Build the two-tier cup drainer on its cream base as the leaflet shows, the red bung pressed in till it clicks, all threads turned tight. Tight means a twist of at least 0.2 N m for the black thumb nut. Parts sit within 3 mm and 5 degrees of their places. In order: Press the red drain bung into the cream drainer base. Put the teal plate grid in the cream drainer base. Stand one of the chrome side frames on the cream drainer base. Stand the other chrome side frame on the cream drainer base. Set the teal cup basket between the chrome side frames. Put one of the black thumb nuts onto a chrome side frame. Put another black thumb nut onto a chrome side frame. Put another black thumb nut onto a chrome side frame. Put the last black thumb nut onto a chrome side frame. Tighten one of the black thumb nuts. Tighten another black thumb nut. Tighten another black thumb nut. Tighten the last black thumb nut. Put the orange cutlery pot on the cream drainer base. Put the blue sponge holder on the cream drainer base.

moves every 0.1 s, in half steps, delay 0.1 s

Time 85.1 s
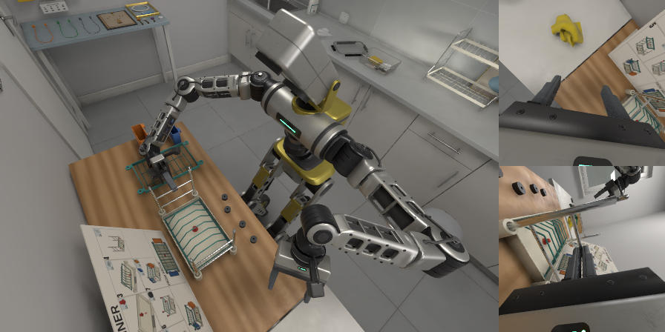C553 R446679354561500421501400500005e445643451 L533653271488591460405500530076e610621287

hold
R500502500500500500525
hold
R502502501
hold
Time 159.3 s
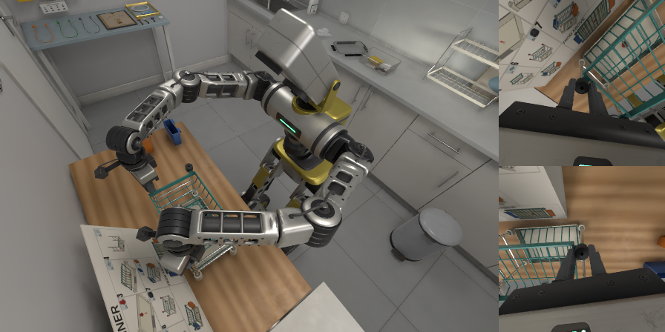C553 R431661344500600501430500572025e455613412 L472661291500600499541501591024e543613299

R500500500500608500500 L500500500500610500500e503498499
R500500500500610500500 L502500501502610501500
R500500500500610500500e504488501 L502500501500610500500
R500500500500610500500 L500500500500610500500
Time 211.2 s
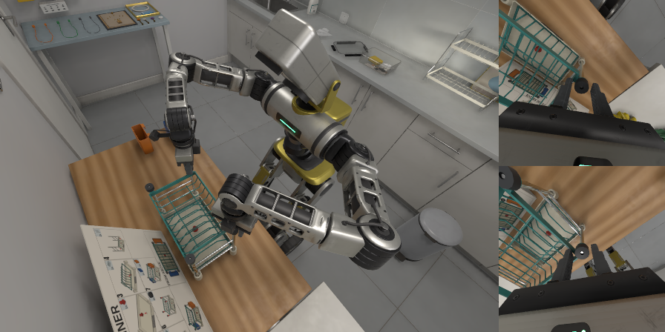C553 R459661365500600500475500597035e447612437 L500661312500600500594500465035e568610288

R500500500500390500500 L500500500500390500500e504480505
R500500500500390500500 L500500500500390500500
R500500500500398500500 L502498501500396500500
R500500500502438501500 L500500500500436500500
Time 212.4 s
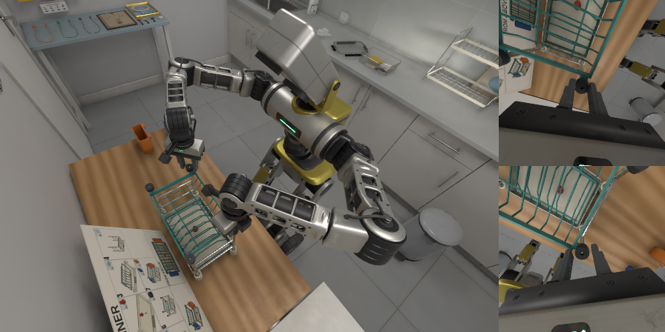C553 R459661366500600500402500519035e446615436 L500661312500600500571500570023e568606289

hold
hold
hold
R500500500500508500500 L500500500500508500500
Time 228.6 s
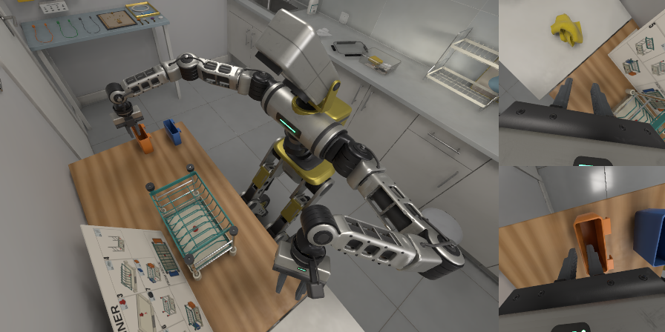C553 R385693430500600500581500559020e447627465 L533652271487591460405500530035e609623287

hold
hold
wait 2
R500500500500500500480
hold
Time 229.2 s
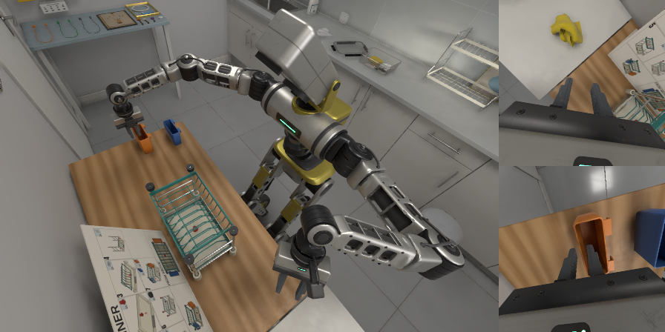C553 R385693430500600500581500559020e447627465 L533652271487591460405500530035e609623287

hold
hold
R500498500
R500492500
R501484498
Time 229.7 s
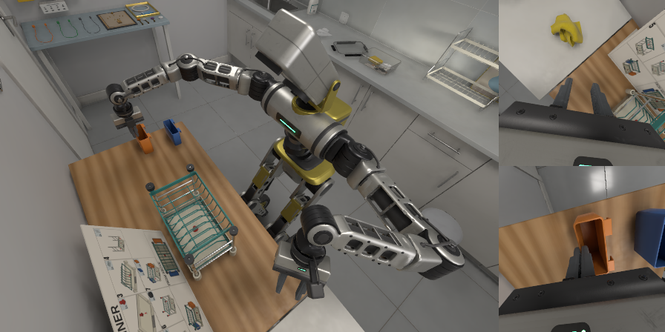C553 R385693430500600500581500559002e447627465 L533652271487591460405500530035e609623287

R505474496500504500500
R508466491500508500500
R516464479500516500500
R527470470500524500500
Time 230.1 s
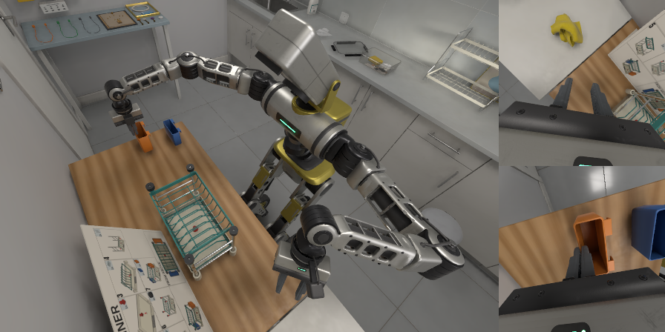C553 R386687428500600500583500555002e447624466 L533652271487591460405500530035e609623287

R534478460500532500500
R540484455500536500500
R542488451500538500500e499482494
R542488451500540500500
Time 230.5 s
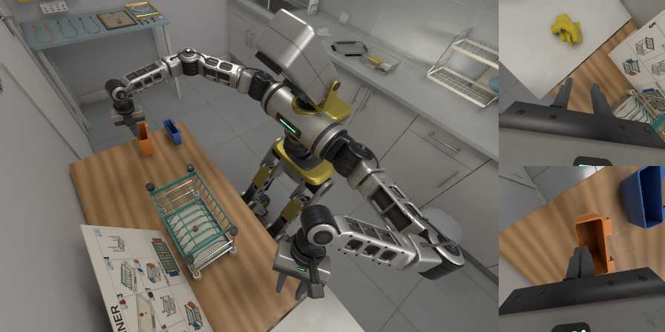C553 R393683421500600500593500536002e448622467 L533652271487591460405500530035e609623287

R540488450498540499500
R540490450498540499500
R543490450501540498500
R544488448501540498500
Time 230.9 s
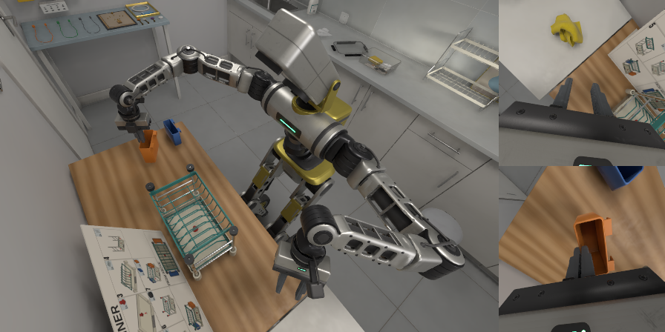C553 R402680410500600500600500507002e448619465 L533652271487591460405500530035e609623287

R544486448500542500500
R544486448500542500500
R544488448500542500500
R544490448500540500500
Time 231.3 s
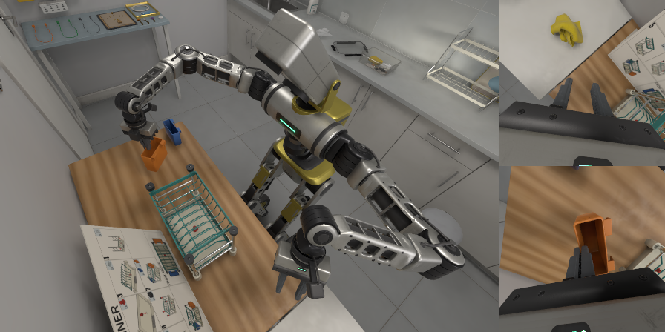C553 R412677398500600501597500475002e447617460 L533652271487591460405500530035e609623287

R542490448500540500500
R540488450498540499500e499482468
R542488451498540499500
R542488451500538500500
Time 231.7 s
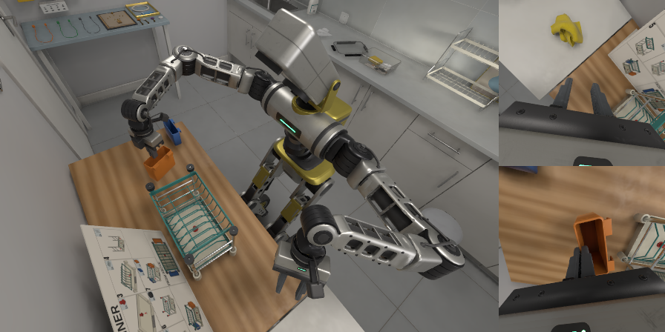C553 R421675387500600500585500447002e446614454 L533652271487591460405500530035e609623287

R542492451500536500500
R540494450500534500500
R538500453500528500500
R532504459500520500500
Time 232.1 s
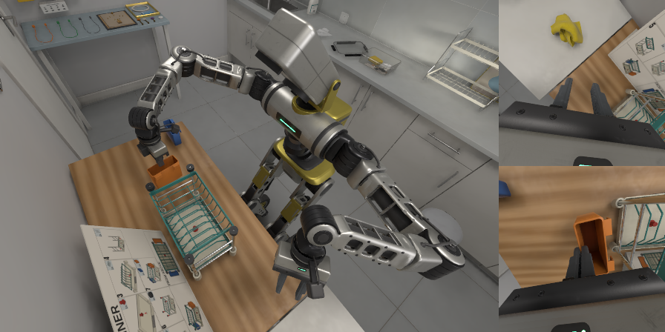C553 R430673376500600500567500426002e447611446 L533652271487591460405500530035e609623287

R523508469500512500500
R516508479
R508506491
hold
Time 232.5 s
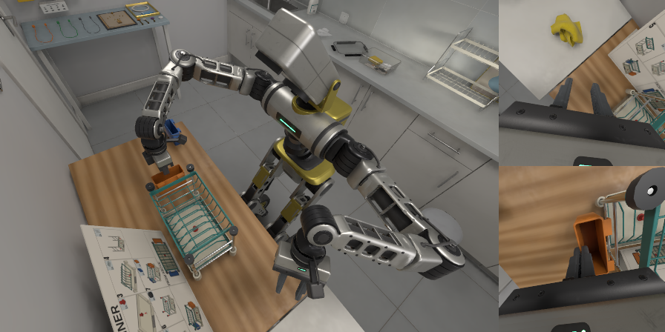C553 R436675369500600501559500419002e447611439 L533652271487591460405500530035e609623287

R500500500
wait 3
R501500498
R503502492
R506506487
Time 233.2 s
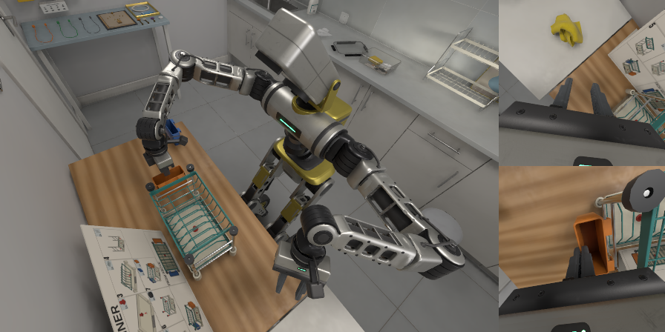C553 R436675368500600501559500419002e447611438 L533652271487591460405500530035e609623287

R509508487
R508510488
R507514490
R504516493
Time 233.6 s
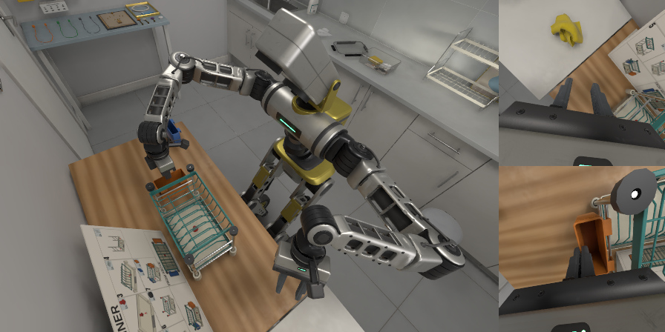C553 R438677366500600501559500420002e447612436 L533652271487591460405500530035e609623287

R501514498
R499514502499502502500
R499512502
R500510500500500500500
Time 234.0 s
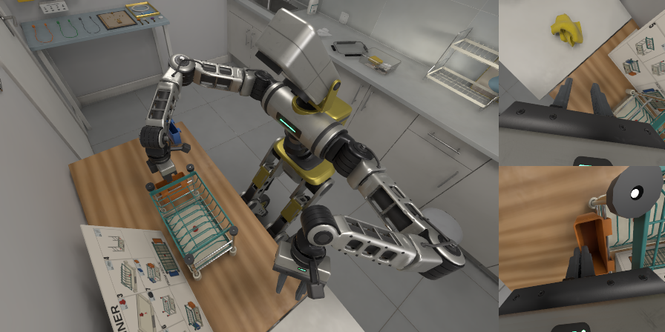C553 R438680365500600500559500419002e447613435 L533652271487591461405500530035e609623287

hold
R500502500
hold
hold
R500500500500500500518
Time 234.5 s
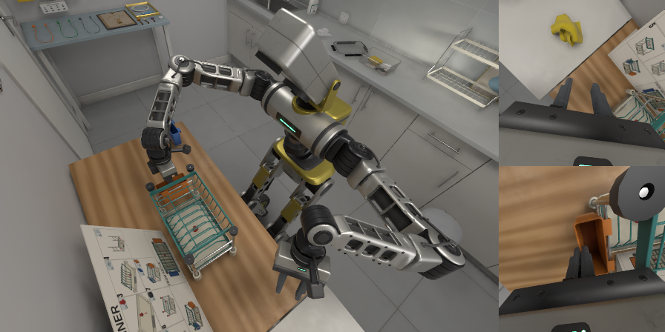C553 R438681365500600500559500419002e447614435 L533652271487591460405500530035e609623287

hold
hold
hold
R500496500
R500488500
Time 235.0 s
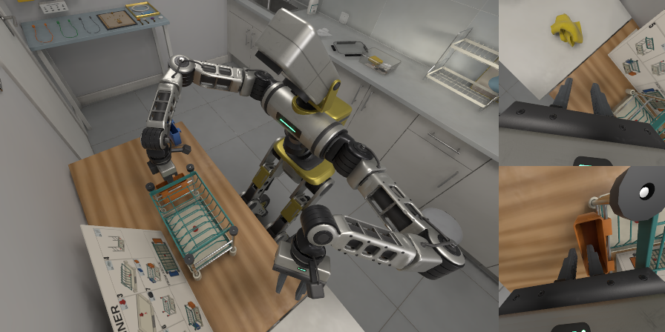C553 R438681365500600500559500419020e447614435 L533652271487591460405500530035e609623287

R498474503500502500500e505480503
R496460509500506500500e504478508
R494456523500512500500e503478524
R489462541500522500500
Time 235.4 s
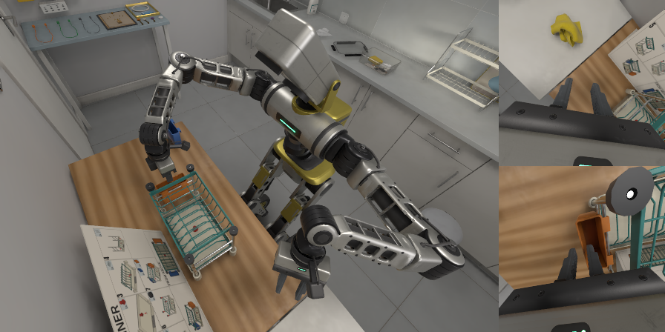C553 R438676366500600500557500418020e447611436 L533653271487591461405500530035e609623287

R482476563500534500500
R477494581500546500500
R473510590501552498500
R474518593501552498500
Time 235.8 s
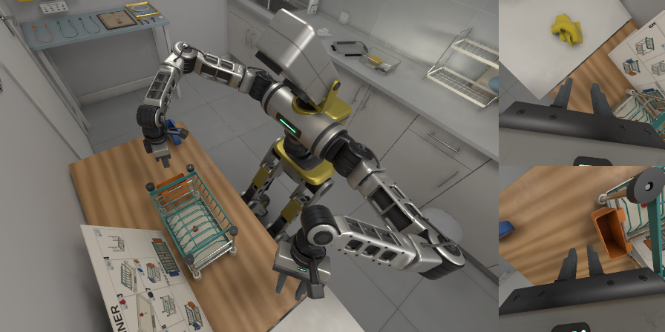C553 R434671379500600500535500406020e448608449 L533652271487591461405500530035e609623287

R474520593500552500500
R474520593502552501500
R474520593502552501500
R474520593500552500500
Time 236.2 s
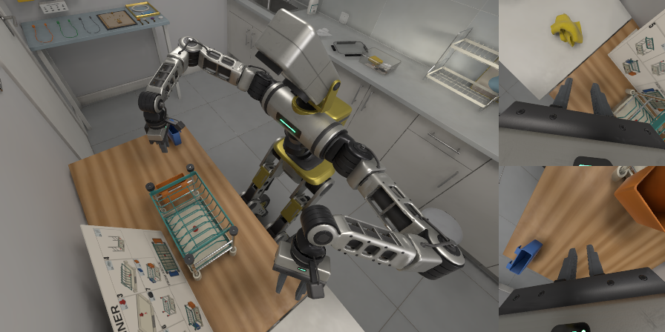C553 R429675399500600500496500400020e450612468 L533652271487591461405500530035e609623287

R474520593501554498500e529520572
R474520593501554498500
R474520593500552500500
R474522593502552501500
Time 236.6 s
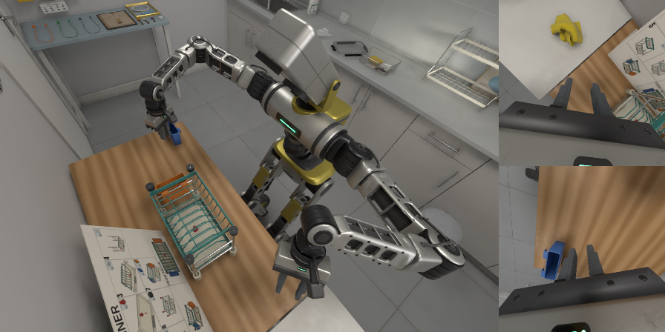C553 R423679420500600499456500410020e456618484 L533652271487591461405500530035e609623287

R474520589502550501500
R478516579500544500500
R482512563500534500500
R487508542502524501500
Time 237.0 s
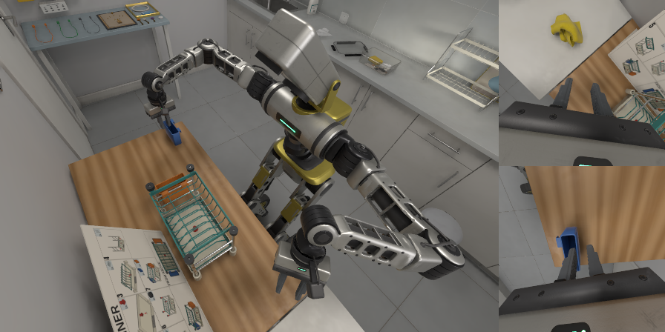C553 R418683439500600499426499433020e463625495 L533652271487591461405500530035e609623287

R494506523503514499500
hold
R499500502500500500500
R500500500
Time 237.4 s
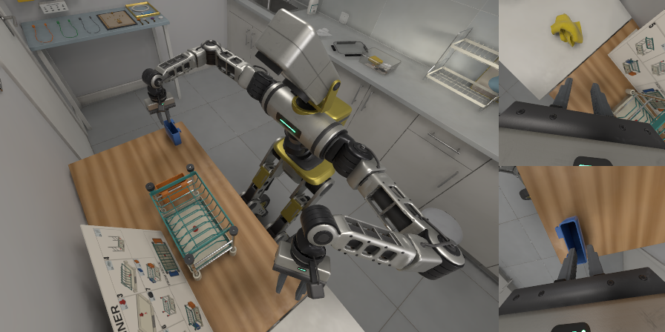C553 R416685445500600500418500442020e466627498 L533652271487591460405500530035e609623287

hold
R500504500
R500510500
R500520500500498500500
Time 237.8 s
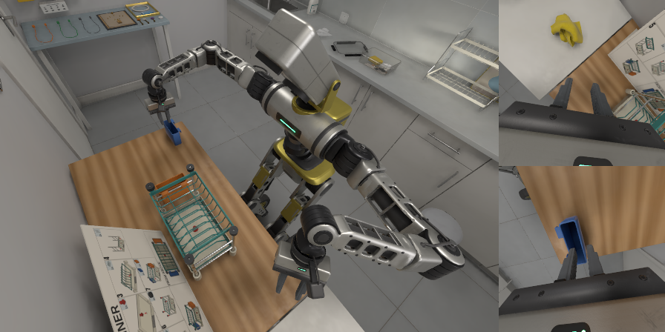C553 R416685445500600500419500442020e466627498 L533652271487591460405500530035e609623287

R499530502
R501532503500498500500
R502530501
R500528500
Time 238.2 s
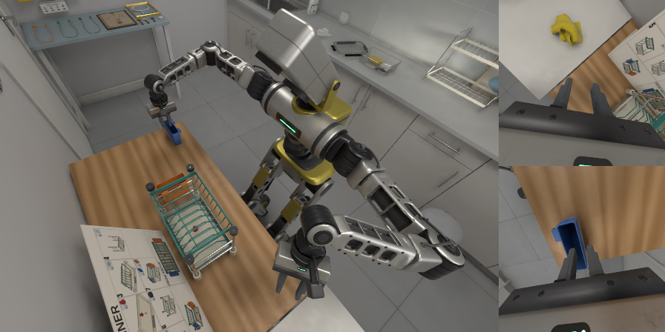C553 R416691446500600500419500441020e465628498 L533652271487591460405500530035e609623287

R500524500
R500518500
R500512500
R498506499
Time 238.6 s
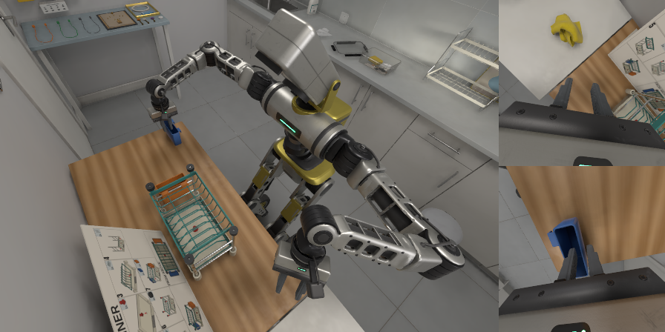C553 R416696446500600500419500441020e465628497 L533652271487591460405500530035e609623287

hold
R500500500
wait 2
R500500500500500500480
hold
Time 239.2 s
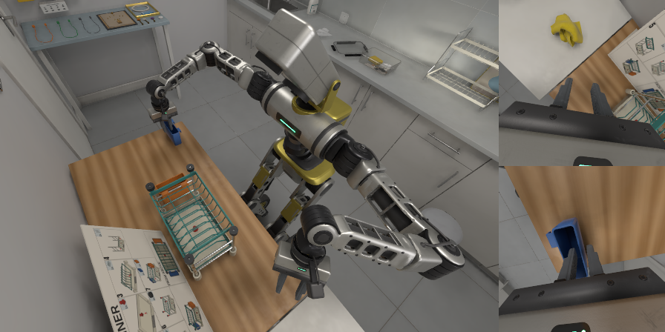C553 R416697446500600500419500441020e465628497 L533652271487591460405500530035e609623287

hold
hold
R500496500
R500490500
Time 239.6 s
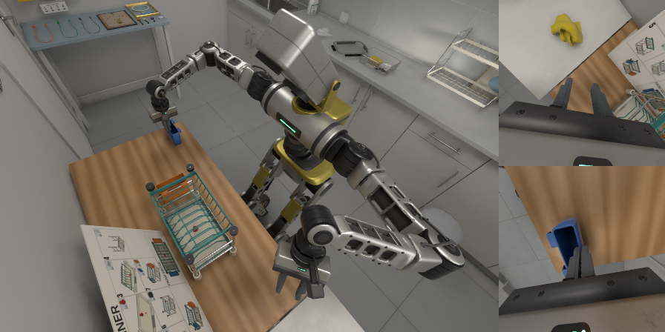C553 R416697446500600500419500441002e465628497 L533652271487591460405500530035e609623287

R502478497
R506466492500498500500
R511456481500494500500
R516448465500488500500
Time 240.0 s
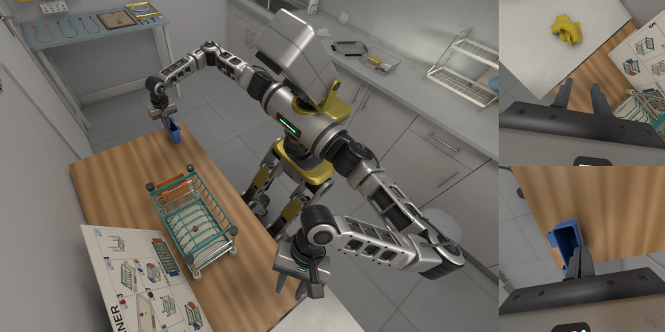C553 R417691444500600500420500440002e465628498 L533652271487591460405500530035e609623287

R526444450501484498500
R532444437501482498500
R534444431500480500500
R535444430500478500500
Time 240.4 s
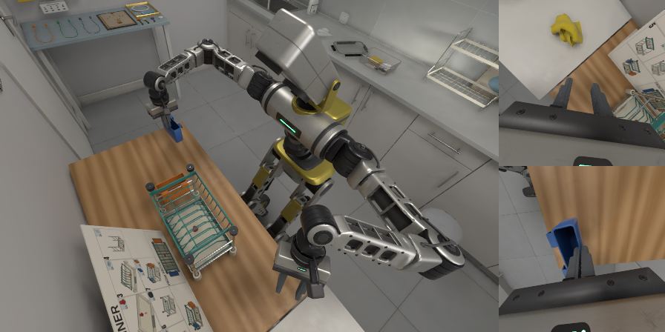C553 R423679433500600500428500430002e462625494 L533652271487591460405500530035e609623287

R535444430498478499500
R536444428498478499500
R536444428500478500500
R537444431500478500500
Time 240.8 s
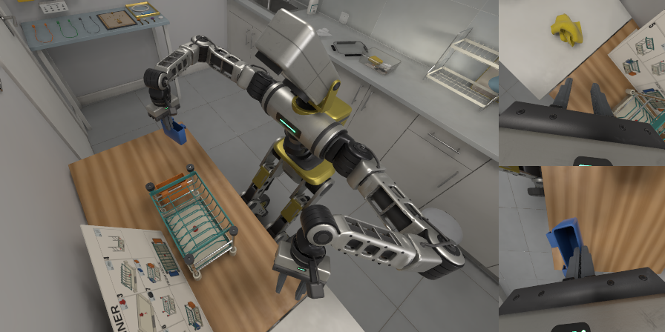C553 R430666417500600500441500419002e457618486 L533652271487591460405500530035e609623287

R535442430500478500500
R536442428500478500500
R537442426498478499500
R537442426498478499500
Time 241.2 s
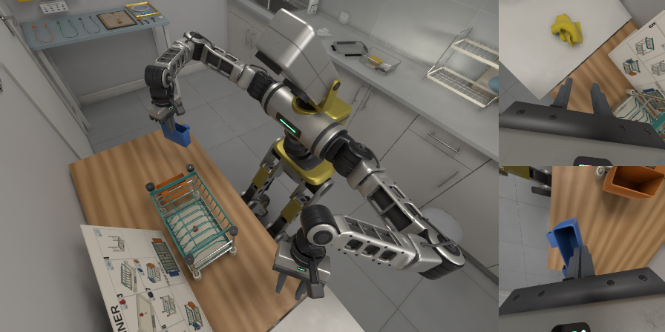C553 R439654401500600500456500410002e453610473 L533652271487591460405500530035e609623287

R536442428500476500500
R536442428500476500500
R537446426500478500500e507458428
R538454425500478500500
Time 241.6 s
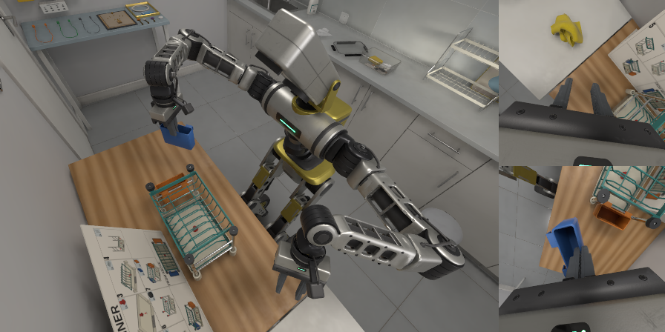C553 R447641385500600500472500404002e451601457 L533652271487591460405500530035e609623287

R538466422500476500500
R539480420498474499500
R541490417498474499500
R542496415499474502500
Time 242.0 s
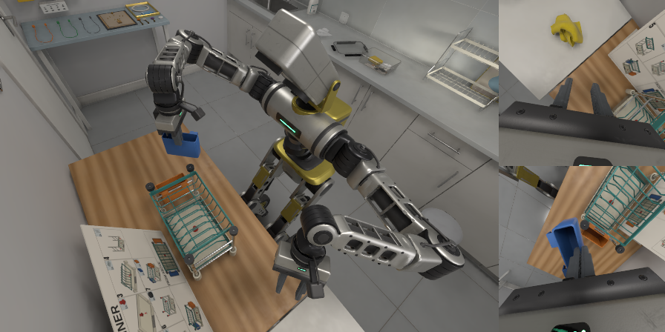C553 R456634365501600500493500400002e454594435 L533652271487591460405500530035e609623287

R540502421499476502500
R535504432500480500500
R526504447498484499500
R516506465498490499500
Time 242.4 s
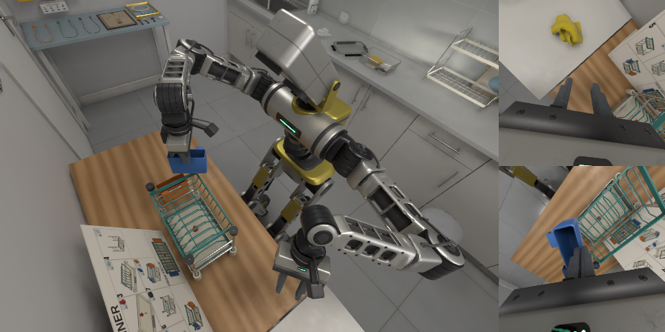C553 R464634350500600500509500400002e459594420 L533652271487591460405500530035e609623287

R508504481499494502500
hold
hold
hold
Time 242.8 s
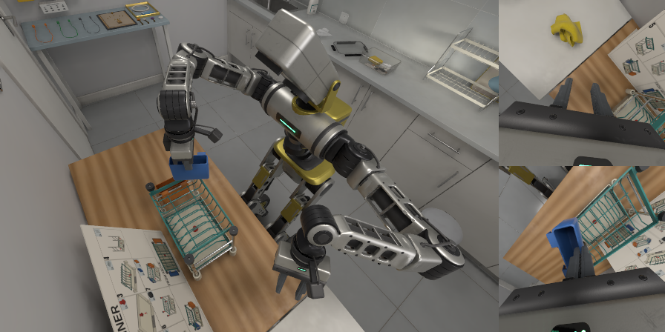C553 R465635347500600500512500401002e460594418 L533652271487591460405500530035e609623287

B500500501
B500500508
B500500520
R503500499 B500500535
L503500500 B500500547
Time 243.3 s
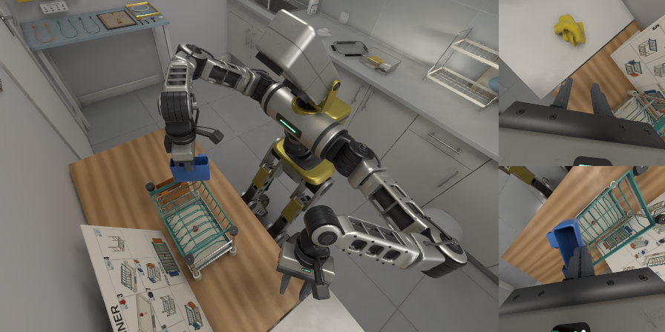C553 R467635345500600500514500401002e459594415 L537652270488591460404500528035e612623288

B500500558
R501500498 L503500500 B500500566
L503500500500498500500 B500500570
R501500499 B500500571
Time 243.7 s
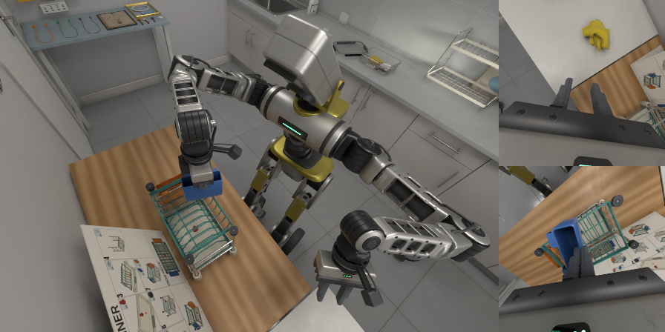C553 R482635327500600500534500406002e461594392 L565652268497591459400500508035e638623303

B500500570
B500500566
B500500558
B500500548
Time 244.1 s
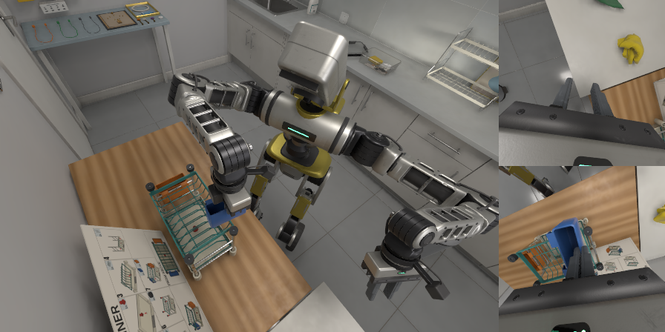C553 R499635313500600500551500414002e465594376 L592652271505591459401500489035e654623316

R498500501 L497500499 B500500536
B500500522
L497500499
R496500502 L497500499
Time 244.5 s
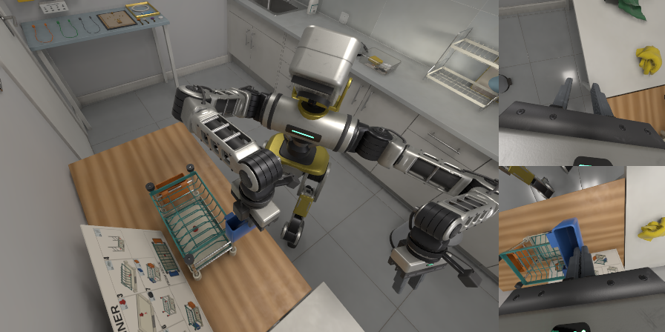C553 R510635307500600500560500420002e469594365 L607652275509591460403500477035e664623327

hold
L500500500500502500500
hold
hold
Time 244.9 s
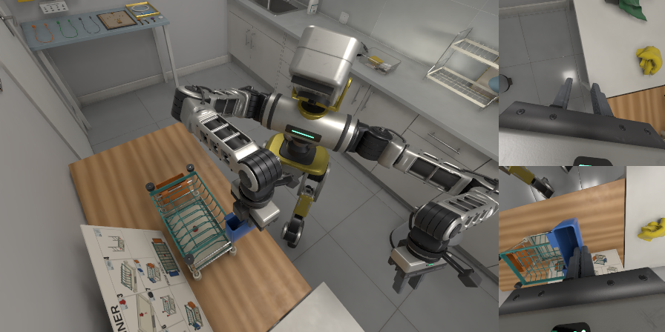C553 R510635307500600500560500420002e469594365 L607652275509591460402500478035e664623327

hold
R496498493
R490496485
R482496473
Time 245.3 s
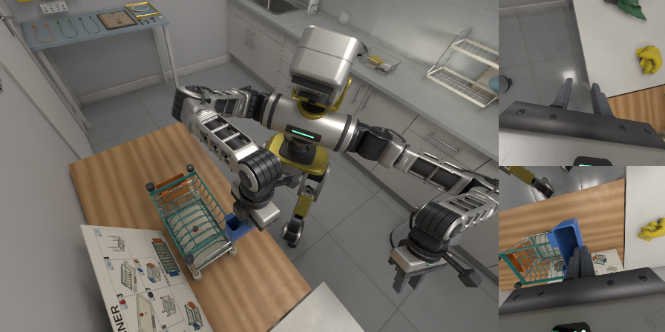C553 R509635306500600499560500420002e469594365 L607652275509591459402500478035e664623327

R476498460
R472500451500502500500
R469506446
R469520451
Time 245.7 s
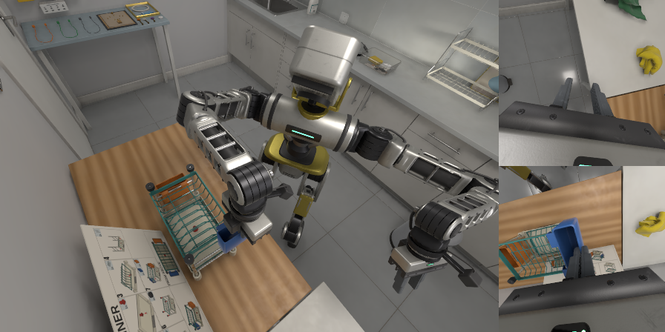C553 R504634298500600500560500420002e473596361 L607652275509591459402500478035e664623327

R473536458
R479558466
R485576474500502500500
R489586481
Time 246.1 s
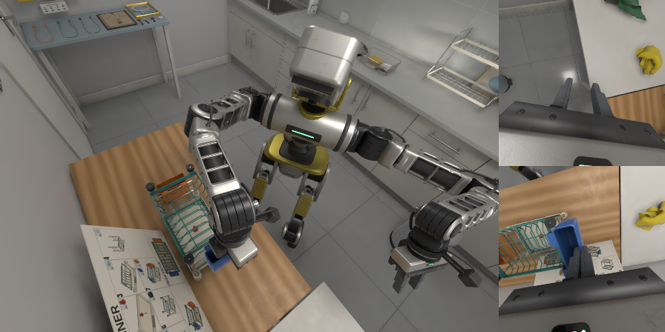C553 R499642289500600500560500420002e477602356 L607652275509591459402500478035e664623327

R491590486
R493588495
R492584502
R489570510
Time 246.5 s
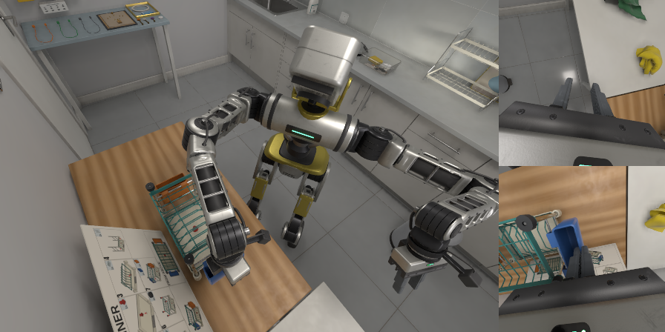C553 R496662286500600500559500419002e474611354 L607652275509591459402500478035e664623327

R487554515
R488534517
R492518515
R495506507
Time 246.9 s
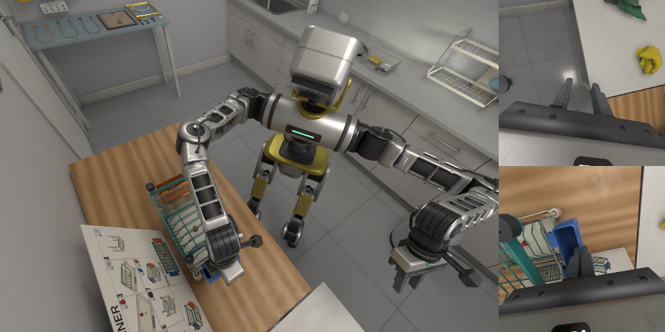C553 R494674289500600500559500419002e468616356 L607652275509591459402500478035e664623327

hold
hold
hold
R497500504
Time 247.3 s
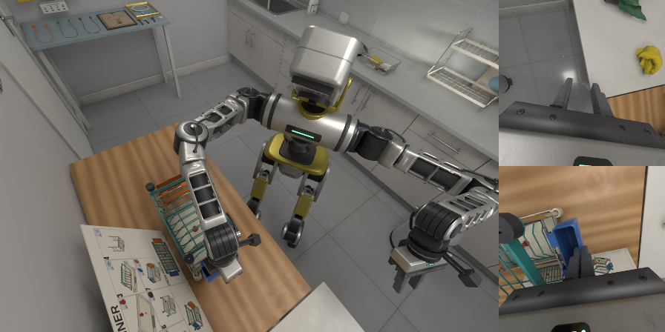C553 R493675289500600500559500419002e467616357 L607652275509591459402500478035e664623327

R495502507
R492506511
R492508515
R492510515
